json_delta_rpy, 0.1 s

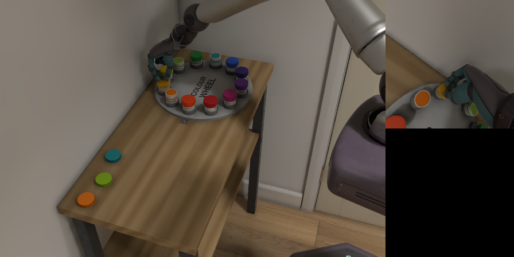R 743 -77 70, 0 0 -100, 97 26 0, 7, tips 15 37 124, 24 60 125, 6 59 126, -10 40 66, -22 39 60. Base. Camera 11 785 848, 44 -60 -66, -83 -56 -4

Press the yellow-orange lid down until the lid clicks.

{"arm": {"position": {"x": -3.8, "y": 10.8, "z": 6.0}, "rotation": {"roll": 0.0, "pitch": 0.1, "yaw": -0.3}, "grip": 0.26, "thumb": {"thumb_x": -0.1, "thumb_y": -0.9, "thumb_z": 0.0}}}
